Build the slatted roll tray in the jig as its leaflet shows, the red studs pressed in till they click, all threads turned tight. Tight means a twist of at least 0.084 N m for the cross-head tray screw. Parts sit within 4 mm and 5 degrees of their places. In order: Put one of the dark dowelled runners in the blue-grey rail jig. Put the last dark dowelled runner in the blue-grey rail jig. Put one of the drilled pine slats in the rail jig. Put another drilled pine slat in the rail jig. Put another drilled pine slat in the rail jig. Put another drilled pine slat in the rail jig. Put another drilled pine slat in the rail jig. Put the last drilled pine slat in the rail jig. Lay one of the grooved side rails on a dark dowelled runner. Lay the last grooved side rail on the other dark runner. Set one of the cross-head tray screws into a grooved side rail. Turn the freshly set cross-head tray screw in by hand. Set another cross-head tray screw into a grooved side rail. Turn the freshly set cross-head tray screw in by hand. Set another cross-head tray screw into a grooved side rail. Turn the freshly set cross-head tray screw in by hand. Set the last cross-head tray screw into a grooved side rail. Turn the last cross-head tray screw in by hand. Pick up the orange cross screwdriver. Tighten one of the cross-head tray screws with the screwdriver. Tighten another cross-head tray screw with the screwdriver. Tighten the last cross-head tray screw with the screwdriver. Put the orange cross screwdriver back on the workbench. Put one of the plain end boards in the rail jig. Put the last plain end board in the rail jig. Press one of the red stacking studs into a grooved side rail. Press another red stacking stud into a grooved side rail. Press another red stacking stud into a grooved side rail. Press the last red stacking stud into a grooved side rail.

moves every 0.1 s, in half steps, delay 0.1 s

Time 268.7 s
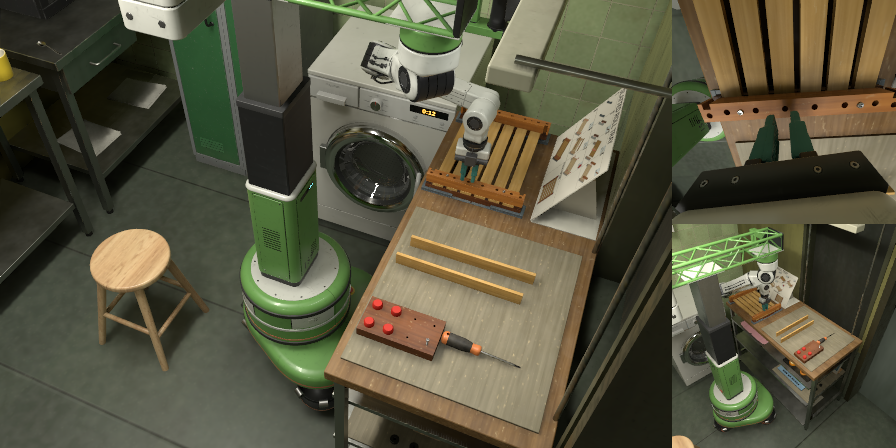C547 R597840611500600500596500473020e531767662

R477500374498474501500e538590447
R479500375500474500500e565578452
R479500375500474500500e602558465
R475500375500474500500e627548464
R472500375498474501500e633548447
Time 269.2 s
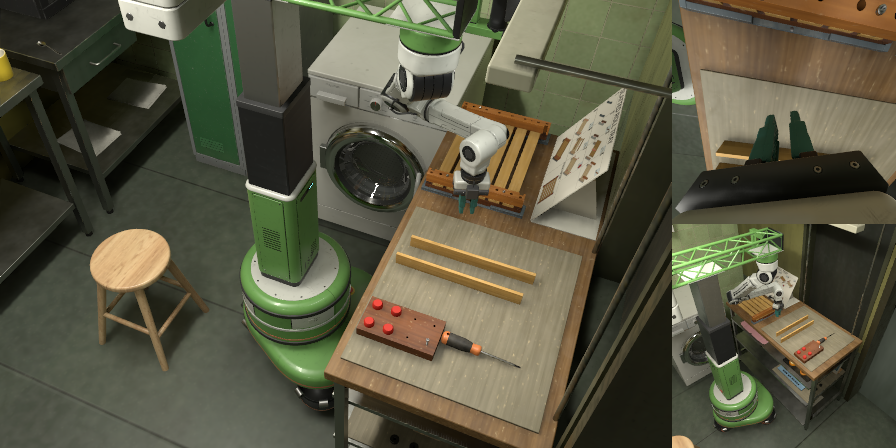C547 R591840578501600500600499497020e547787651

R470498376498474501500e627552425
R467500378500476500500e618552405
R464500377500476500500e603550388
R464500380498476501500e584544378
R463500387498478501500e562538377
